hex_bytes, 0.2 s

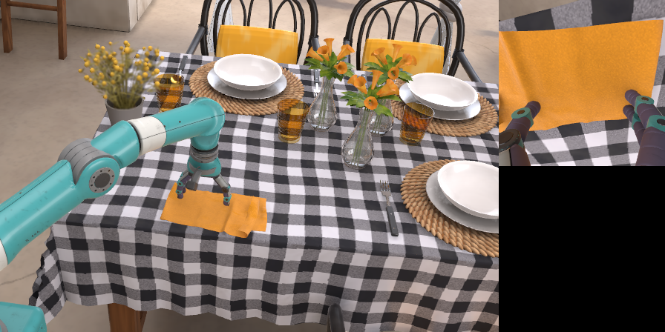R -42 839 1006, 1 100 9, -97 -1 23, 92, tips 0 -53 122, 10 53 123, -10 53 124. Camera 1628, 4 59 80, 100 -7 0

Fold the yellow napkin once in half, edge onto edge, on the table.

7D278E73E7E475D88B4D68008198038007D68028007D2803
